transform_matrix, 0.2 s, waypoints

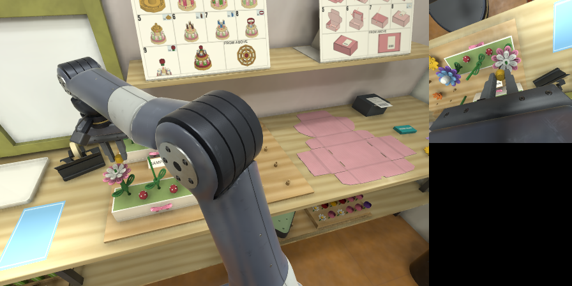R 472 293 238, 2 0 -100, 0 100 0, 21. Base. Head -14 41. Camera 22 134 634, 73 -18 -66, -24 -97 0
matrix: -1.000 -0.003 0.019 0.472 -0.003 1.000 0.002 0.293 -0.019 0.002 -1.000 0.238; gripper: 0.021
base: 0.000 0.000 0.000
head: -0.247 0.719

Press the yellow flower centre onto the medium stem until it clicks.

matrix: -1.000 0.000 0.021 0.465 0.000 1.000 0.005 0.305 -0.021 0.005 -1.000 0.235; gripper: 0.000
head: -0.244 0.719
